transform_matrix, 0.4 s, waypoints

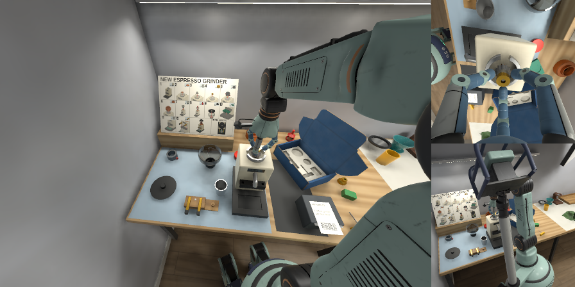R 358 -75 1055, 1 -1 -100, 71 -71 2, 34, tips 0 -25 147, 21 12 146, -22 13 147. Base. Camera 53 187 1462, 66 -20 -72, -29 -96 0
matrix: 0.706 0.709 0.013 0.358 0.709 -0.706 -0.008 -0.075 0.004 0.015 -1.000 1.055; gripper: 0.034; thumb: 0.000 -0.025 0.147; index: 0.021 0.012 0.146; middle: -0.022 0.013 0.147
base: 0.000 0.000 0.000

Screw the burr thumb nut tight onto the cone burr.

matrix: -0.067 0.998 0.015 0.358 0.998 0.067 -0.002 -0.075 -0.003 0.014 -1.000 1.055; thumb: 0.000 -0.026 0.147; middle: -0.022 0.012 0.147
